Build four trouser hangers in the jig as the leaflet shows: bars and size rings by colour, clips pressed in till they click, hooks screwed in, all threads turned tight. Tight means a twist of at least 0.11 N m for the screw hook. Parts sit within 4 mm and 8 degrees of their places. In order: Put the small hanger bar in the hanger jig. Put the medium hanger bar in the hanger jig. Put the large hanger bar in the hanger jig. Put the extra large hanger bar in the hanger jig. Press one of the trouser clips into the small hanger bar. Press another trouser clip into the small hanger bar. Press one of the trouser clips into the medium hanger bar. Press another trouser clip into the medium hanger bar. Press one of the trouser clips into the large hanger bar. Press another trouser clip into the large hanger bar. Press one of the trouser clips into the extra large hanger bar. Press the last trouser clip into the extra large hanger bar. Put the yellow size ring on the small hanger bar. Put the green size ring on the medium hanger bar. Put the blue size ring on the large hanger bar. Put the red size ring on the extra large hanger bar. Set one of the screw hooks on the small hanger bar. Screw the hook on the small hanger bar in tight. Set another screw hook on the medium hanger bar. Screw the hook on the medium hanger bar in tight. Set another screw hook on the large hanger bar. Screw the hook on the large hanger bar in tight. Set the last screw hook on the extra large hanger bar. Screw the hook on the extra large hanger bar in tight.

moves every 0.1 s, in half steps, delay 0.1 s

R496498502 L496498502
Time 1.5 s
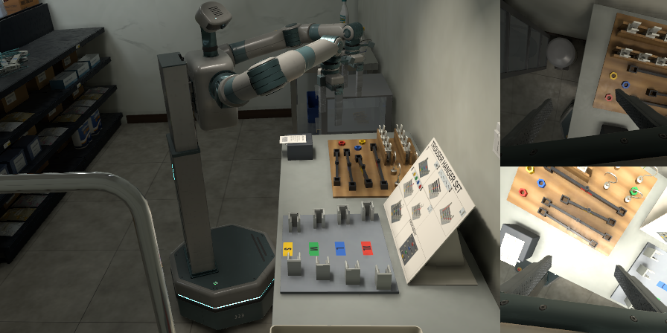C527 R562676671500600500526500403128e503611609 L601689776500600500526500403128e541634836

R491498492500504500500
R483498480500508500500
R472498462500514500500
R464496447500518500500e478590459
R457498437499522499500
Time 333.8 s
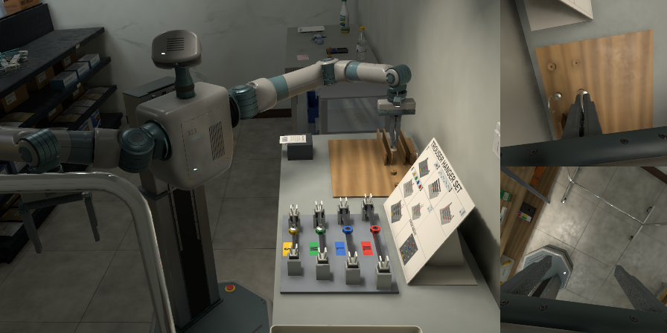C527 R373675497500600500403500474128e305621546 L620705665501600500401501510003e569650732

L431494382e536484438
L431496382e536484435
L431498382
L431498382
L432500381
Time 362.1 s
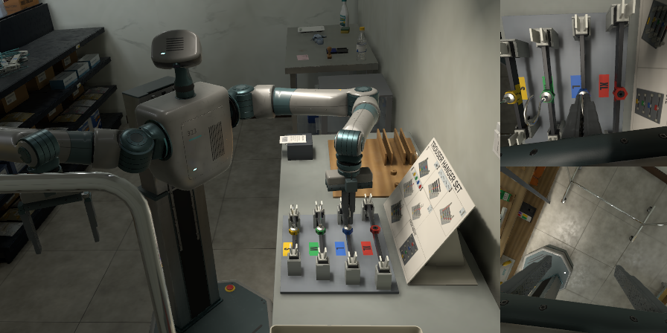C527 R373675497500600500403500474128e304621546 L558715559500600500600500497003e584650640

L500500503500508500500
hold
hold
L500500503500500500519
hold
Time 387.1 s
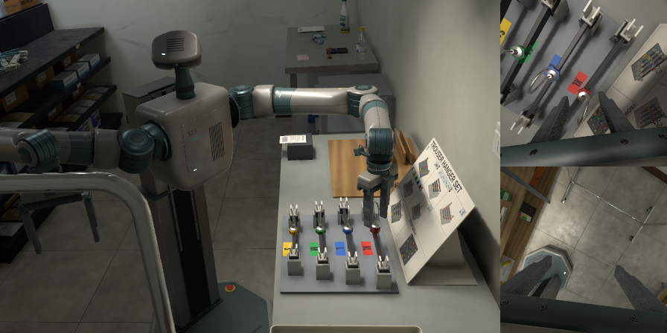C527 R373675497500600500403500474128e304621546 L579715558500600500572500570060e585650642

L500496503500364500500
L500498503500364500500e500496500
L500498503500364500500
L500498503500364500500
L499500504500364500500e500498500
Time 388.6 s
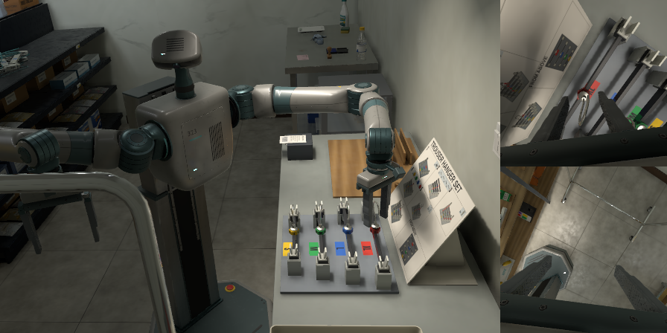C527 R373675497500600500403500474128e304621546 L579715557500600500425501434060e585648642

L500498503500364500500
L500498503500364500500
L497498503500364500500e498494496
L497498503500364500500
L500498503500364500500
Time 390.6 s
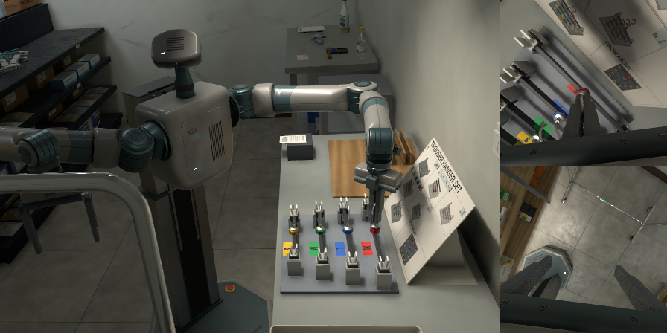C527 R373675497500600500403500474128e304620546 L579714557500600500569500428003e585646642

L500498503500636500500
L500500503499636499500e500504497
L500500503500636500500
L500500503500636500500
L500500503500636500500e498500496
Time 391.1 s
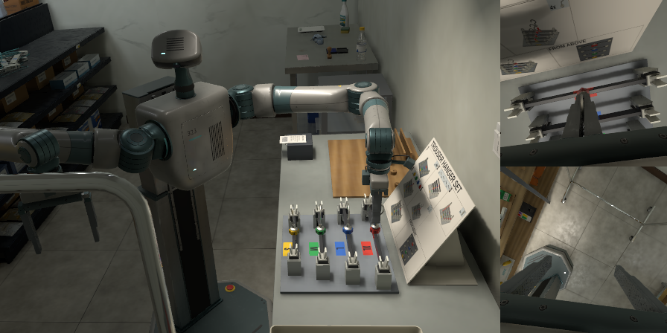C527 R373675497500600500403500474128e304621546 L579715557500600500474500403003e585647642

L499500504500636500500
L499500504500636500500
L499500504500636500500
L500500503500636500500e500504497
L500500503500636500500
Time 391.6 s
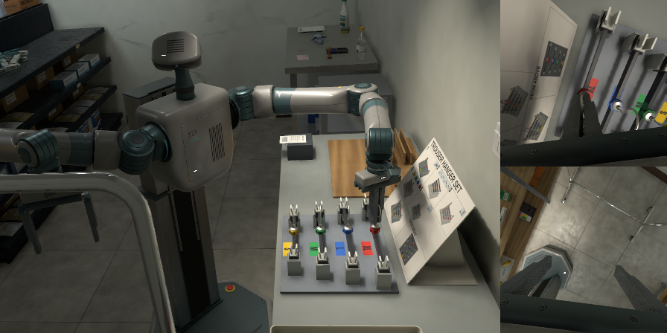C527 R373675497500600500403500474128e305622546 L579715557500600500404500472003e585648642

L500500503500636500500
L500500503500636500500e498500496
L500500503500636500500
L500500503499636499500
L500500503499636499500
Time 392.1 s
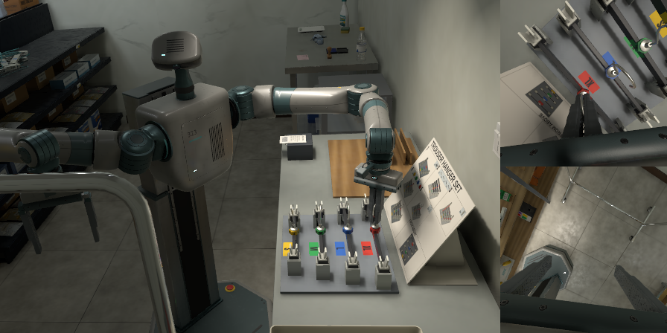C527 R373675497500600500403500474128e305622546 L579715557500600500426500568003e585648642

L500500503499636499500e500502494
L500500503500636500500
L500500503500636500500
L500500503500636500500e500502500
Re501500496 L500500503499638499500
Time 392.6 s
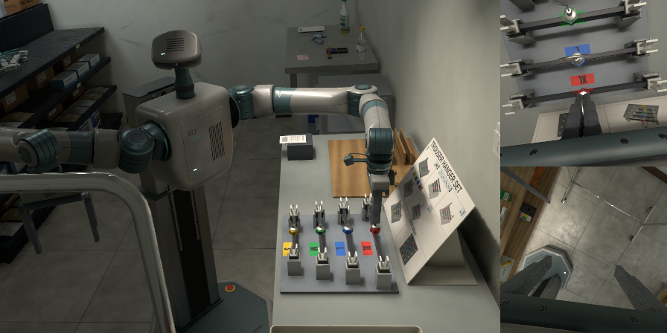C527 R373675497500600500403500474128e304621546 L579715557500600500520500598003e585649642

L500500503500638500500
L500500503500636500500e498500496
L501500501500636500500
L500500503500612500500
L500500503500568500500
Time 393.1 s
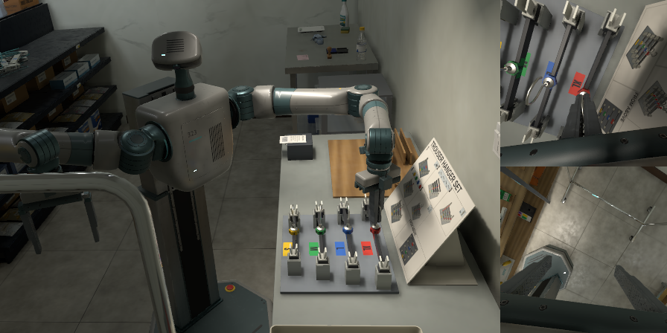C527 R373675497500600500403500474128e305622546 L579715557500600500594500534003e585649642

hold
hold
hold
hold
L500500503500500500519
hold
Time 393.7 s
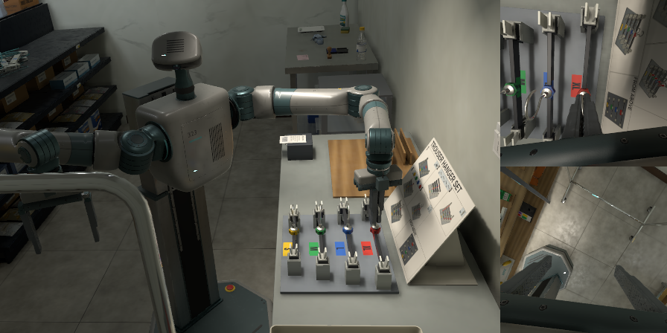C527 R373675497500600500403500474128e305622546 L579715557500600500599500514003e585650642

hold
hold
L499498501500476500538
L499498501500432500500
L499498501500392500500
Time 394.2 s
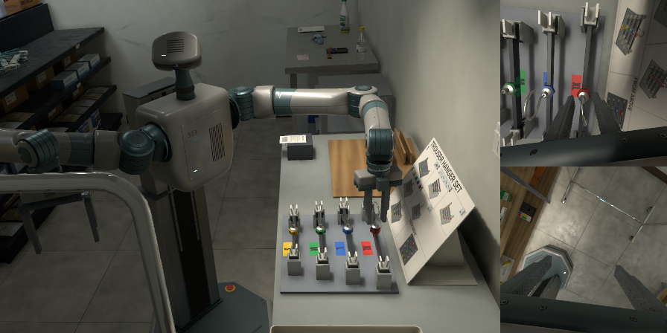C527 R373675497500600500403500474128e305622546 L579715557500600500598500517052e585650642

L500498503499372499500e500496503
L500498503499366499500
L500498503500364500500
L500498503500364500500e498496496
L500498503500364500500
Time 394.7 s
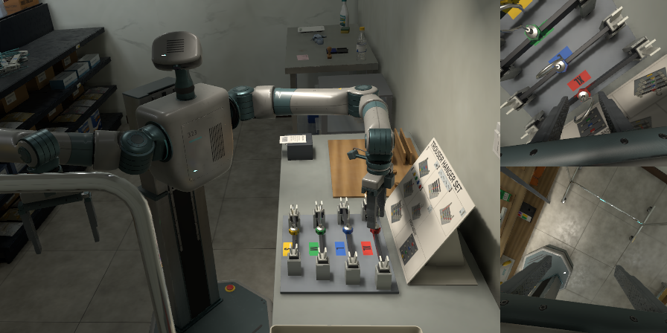C527 R373675497500600500403500474128e305622546 L579715557500600500547500588060e585650642

L500498503500364500500
L499498504500364500500e500496503
L499498504500364500500
L500498503500364500500
L500498503500364500500e498494496
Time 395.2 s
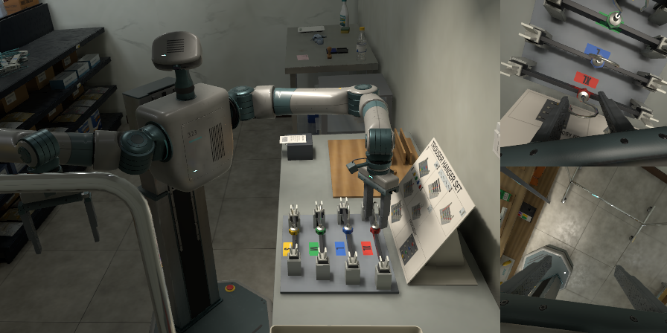C527 R373675497500600500403500474128e305622546 L579715557500600500449500586060e585649642

L500498503500364500500
L500498503500364500500
L500498503500364500500
L500498503500364500500e498494496
L500498503500364500500
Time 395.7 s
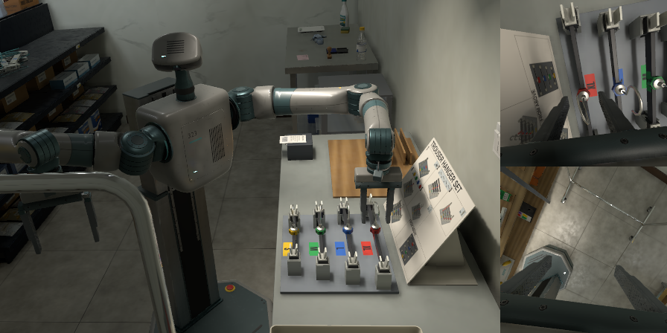C527 R373675497500600500403500474128e305622546 L579715557500600500400500500060e585648642

L499498501500364500500
L499498501499364501500
L500498503499364501500e500494500
L500498503500364500500
L499498504500364500500
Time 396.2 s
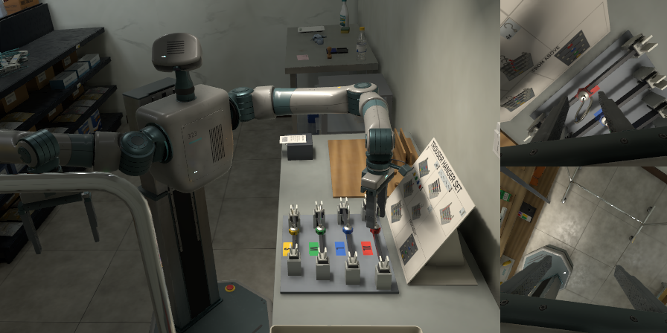C527 R373675497500600500403500474128e305623546 L579715557500600500448500415060e585647642

L499498504500364500500
L500498503500364500500e500496503
L500498503500364500500
L500498503500364500466
L500500503500364500500e499492499
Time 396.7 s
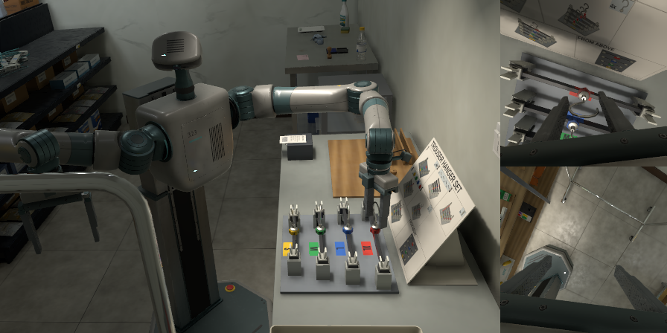C527 R373675497500600500403500474128e305622546 L579715557500600500546500411060e585646642

L500498503500390500500
L500498503499432499500
hold
hold
L500498503500500500474
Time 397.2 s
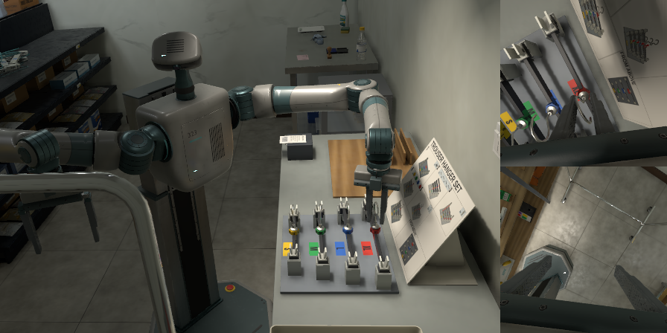C527 R373675497500600500403500474128e305622546 L579715557500600500593500463026e584645642

hold
hold
hold
L499498501500524500500
L499498501500568500500
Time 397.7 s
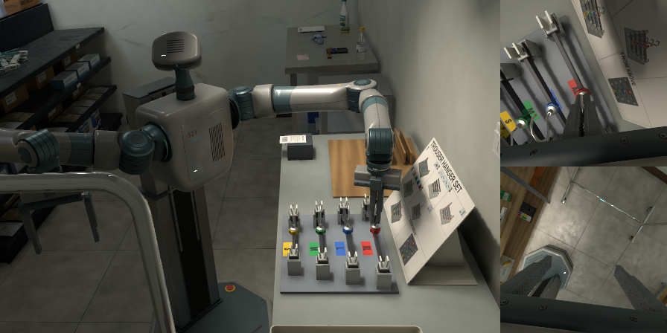C527 R373675497500600500403500474128e305622546 L579715557500600500593500463003e584645642

L500498503500608500500
L500500503500628500500e500506497
L500500503500634500500
L500498503500636500500
L499498504500636500500e500506497
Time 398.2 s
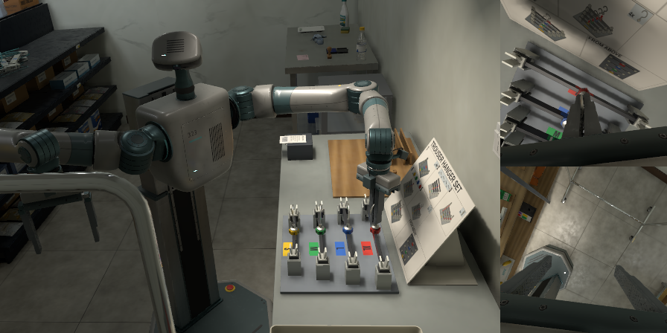C527 R373675497500600500403500474128e305622546 L579715557500600500544500410003e585646642

L499500504500636500500
L500500503500636500500
L500500503500636500500e500504500
L500500503500636500500
L500500503500636500500
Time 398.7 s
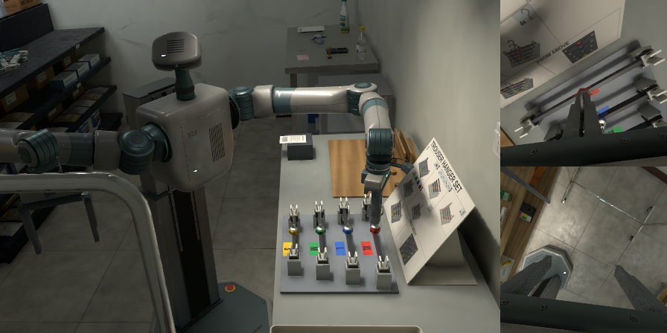C527 R373675497500600500403500474128e305622546 L579715557500600500446500416003e585648642

L500500503500636500500e500504500
L500500503500636500500
L500500503500636500500
L500500503500636500500
L500500503500636500500e498502496
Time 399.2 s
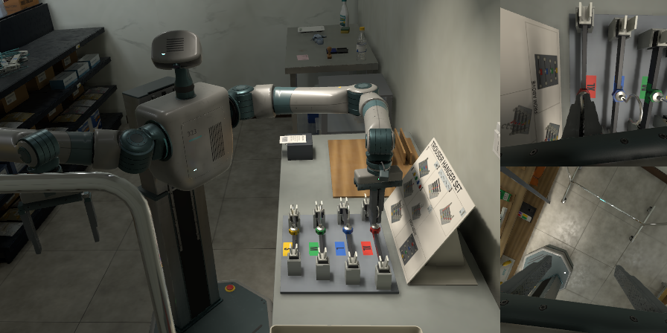C527 R373675497500600500403500474128e304621546 L579715557500600500400500502003e585648642

L500500503500636500500
L500500503499636499500
L500500503499636499500e500502500
L500500503500636500500
L500500503500636500500
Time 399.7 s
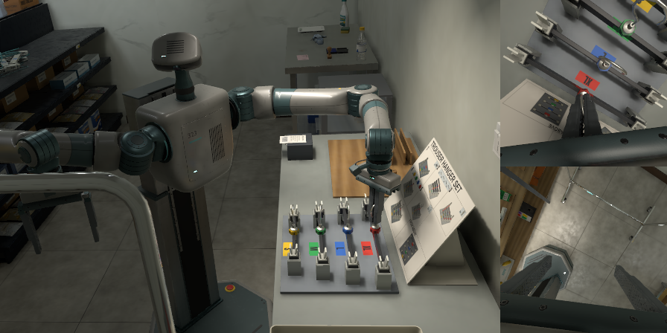C527 R373675497500600500403500474128e305622546 L579715557500600500450500587003e585649642

L500500503500636500500
L500500503500638500500e500504500
L500500503500638500500
L500500503500636500500
L500500503500636500500e498498496
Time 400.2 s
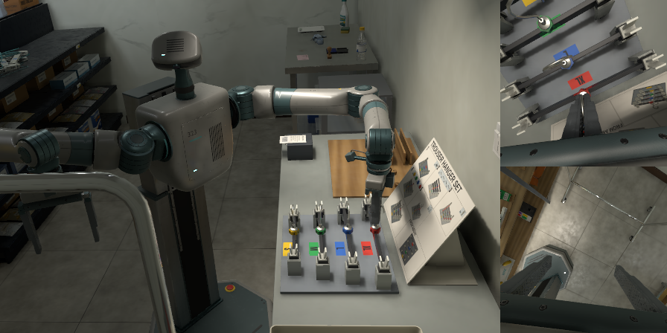C527 R373675497500600500403500474128e304621546 L579715557500600500549500587003e585650642

L500500503500636500500
L500500503500612500500
L499500501500568500500
hold
hold
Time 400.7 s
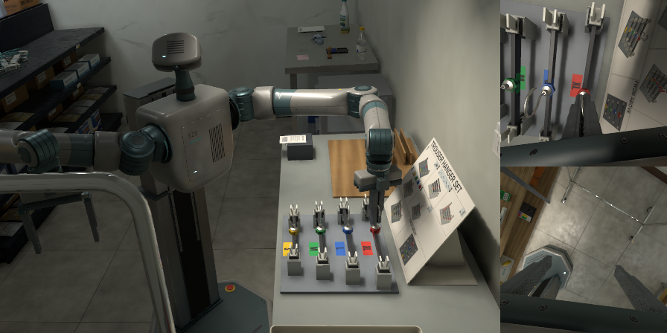C527 R373675497500600500403500474128e305623546 L579715557500600500598500518003e585650642

hold
L500500503
L500500503500500500519
hold
hold
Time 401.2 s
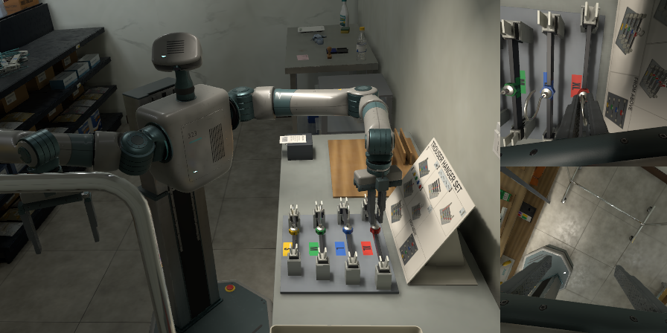C527 R373675497500600500403500474128e305623546 L579715557500600500599500514022e585650642

hold
L500498503500492500538
L500498503500454500500
L500498503500412500500e500498500
L500498503500380500500
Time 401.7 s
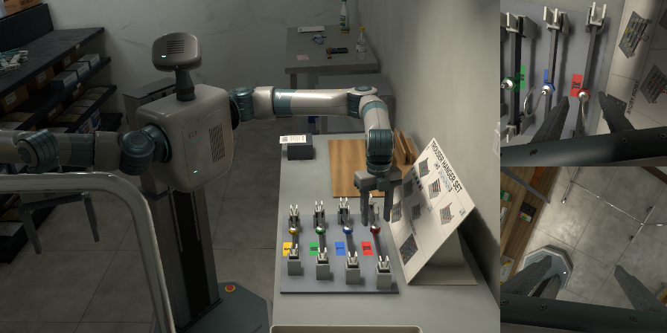C527 R373675497500600500403500474128e305623546 L579715557500600500596500529060e585651642

L500498503500368500500
L500500503500364500500e498496496
L499498501499364499500
L499496501499364499500
L499496504500364500500
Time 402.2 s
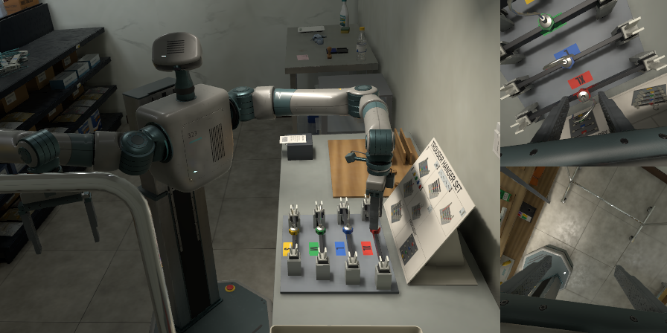C527 R373675497500600500403500474128e305622546 L579716557500600500528500596060e585650642

L502498504500364500500e500494500
L502500504500364500500
L500498503500364500500
L497500503500364500500e498496496
L499498501500364500500
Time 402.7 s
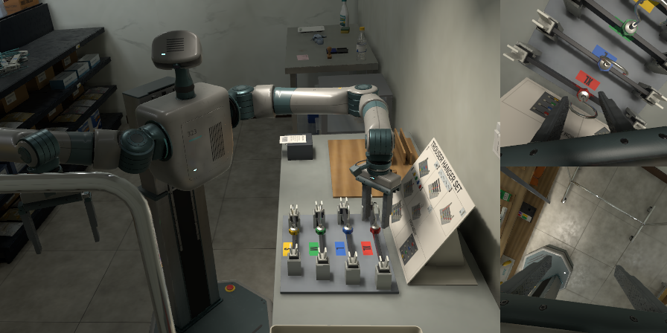C527 R373675497500600500403500474128e304621546 L579715557500600500432500574060e585649642

L500498503500364500500
L500496503500364500500
L500498503499364501500e500496500
L500498503499364501500
L500498503500364500500
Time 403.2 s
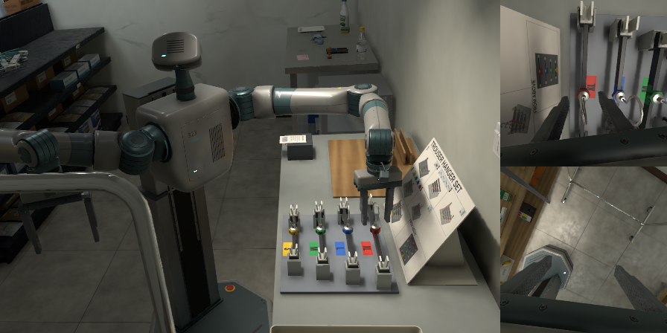C527 R373675497500600500403500474128e305622546 L579715557500600500402500480060e585649642

L500498503500364500500e498496493
L500498503500364500500
L500498503500364500500
L499498504499364501500e500494500
L499498504499364501500
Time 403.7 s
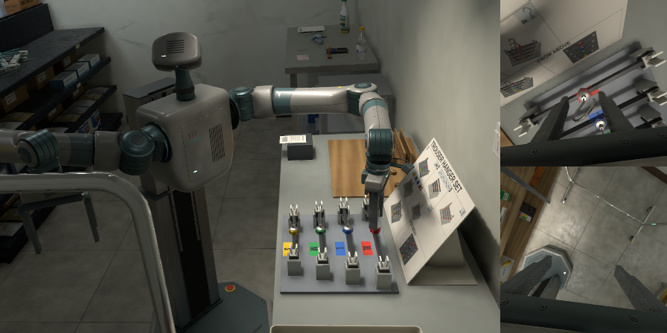C527 R373675497500600500403500474128e305622546 L579715557500600500467500406060e585648642

L500498503500364500500
L499498501500364500500e498494496
L499500501500364500466
L500498503500364500500
L500498503500372500500e499492499
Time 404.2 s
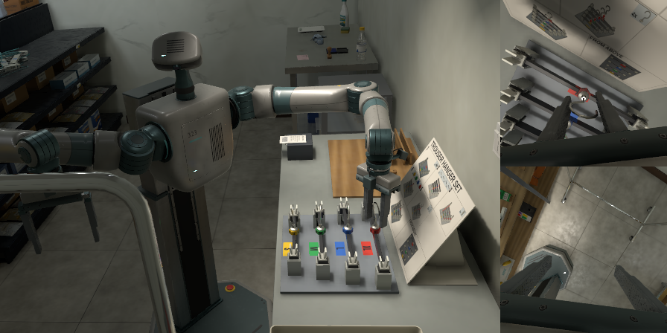C527 R373675497500600500403500474128e305622546 L579715557500600500563500423037e585646642

L500498503500410500500
hold
hold
L500498503499496499474
hold
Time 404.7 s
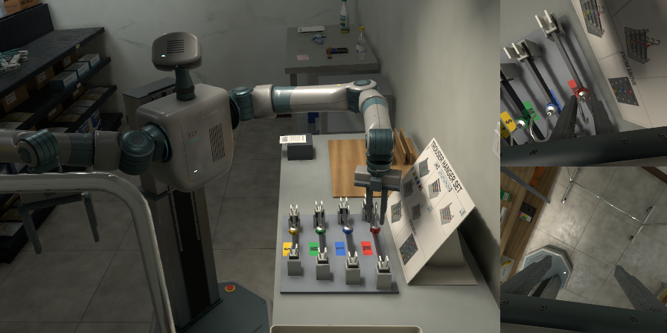C527 R373675497500600500403500474128e305622546 L579715557500600500593500462026e584645642

hold
hold
L500500503500508500500
L500500503500546500500
L500498503500590500500
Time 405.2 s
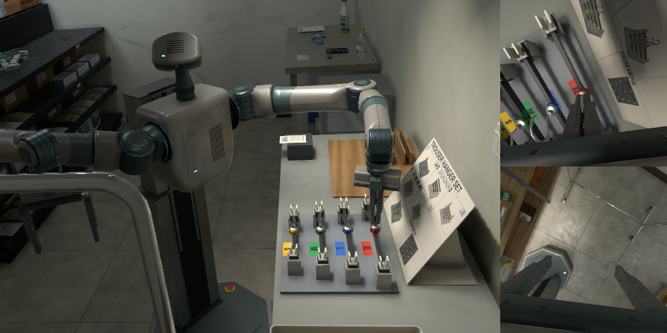C527 R373675497500600500403500474128e305622546 L579715557500600500592500460003e584645642

L500500503500620500500
L500500503500632500500e500504497
L500500503500636500500
L500500503500636500500
L500500503500636500500
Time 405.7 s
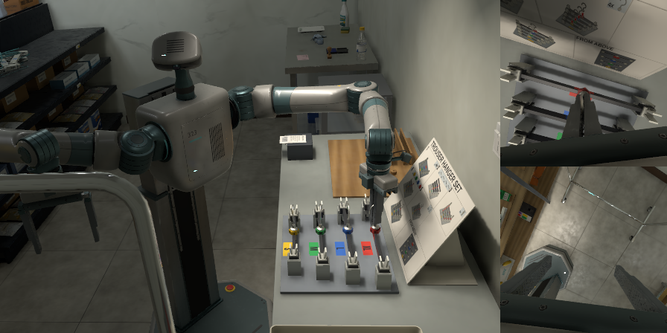C527 R373675497500600500403500474128e305622546 L579715557500600500525500403003e585646642

L500500503500636500500e500508497
L500500503500636500500
L500500503500636500500e500504497
L500500503500636500500
L500500503500636500500
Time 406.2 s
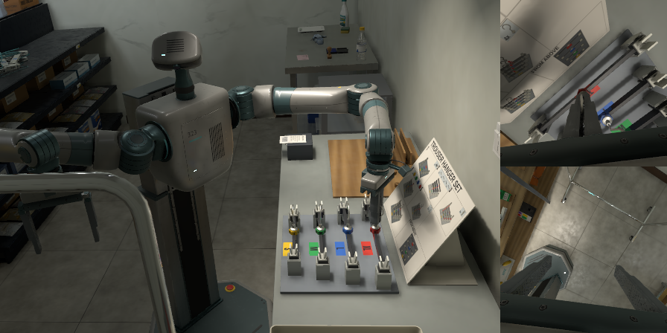C527 R373675497500600500403500474128e304622546 L579715557500600500430500428003e585648642

L500500503500636500500e498500496
L500500503500636500500
L500500503500636500500
L499500504500636500500
L499500504500636500500e500502497
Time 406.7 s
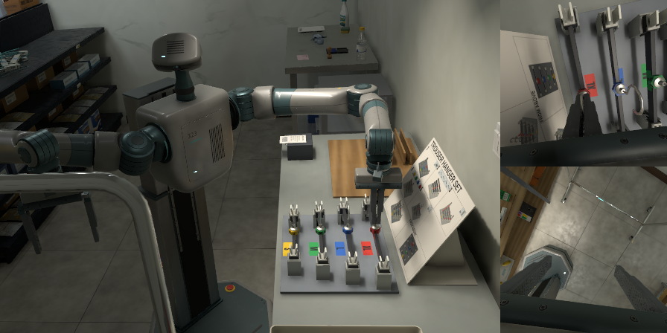C527 R373675497500600500403500474128e305623546 L579715557500600500403500523003e585649642

L499500504500636500500
L500500503500636500500
L500500503500636500500e498502496
L500500503500638500500
L500500503500638500500
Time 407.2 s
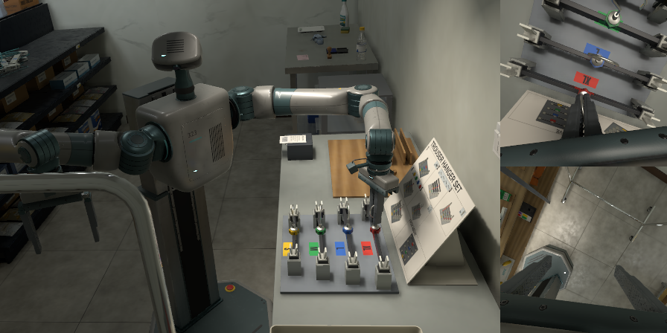C527 R373675497500600500403500474128e305622546 L579715557500600500469500595003e585650642

L500500503500636500500e500504500
L500500503500636500500
L500500503500636500500
L500500503500636500500e498500496
Re501502496 L500500503500636500500
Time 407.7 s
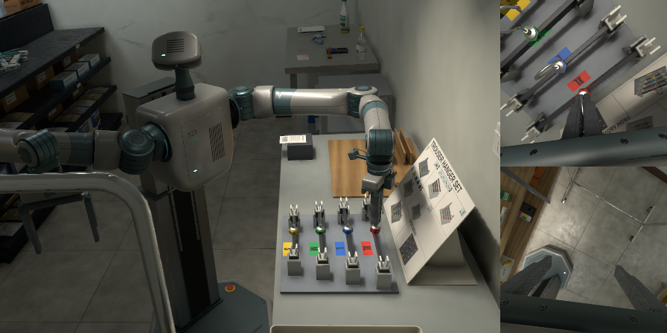C527 R373675497500600500403500474128e305622546 L579716557500600500566500575003e585650642

L500500503500628500500
L500500503500590500500
L500500503500548500500
hold
hold
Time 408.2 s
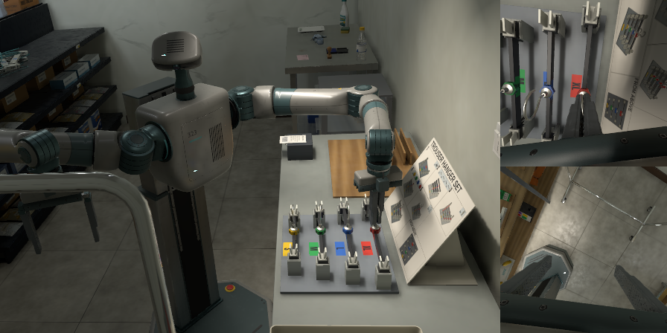C527 R373675497500600500403500474128e304622546 L579716557500600500599500515003e585650642

hold
hold
L500500503500500500519
hold
hold
hold
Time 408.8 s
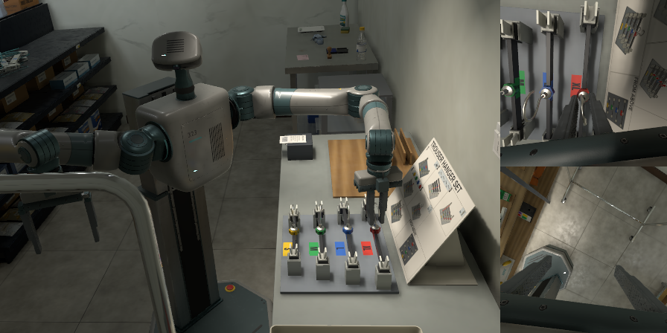C527 R373675497500600500403500474128e304622546 L579716557500600500599500514022e585650642

L497498503500474500538
L497498503500432500500
L500498503500392500500
L500498503499372499500
L500498503499366499500e500500500
